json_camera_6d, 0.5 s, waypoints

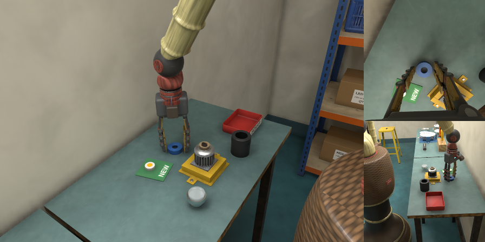R -22 76 897, 5 84 53, 100 -7 3, 55. Camera 567, -4 -84 -54
{"arm": {"position": [-0.022, 0.076, 0.897], "rotation": [-0.060, -0.531, 0.845, 0.997, -0.072, 0.026], "gripper": 0.055}}

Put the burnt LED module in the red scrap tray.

{"arm": {"position": [-0.019, 0.035, 0.863], "rotation": [0.098, -0.536, 0.838, 0.994, 0.014, -0.107], "gripper": 0.055}}
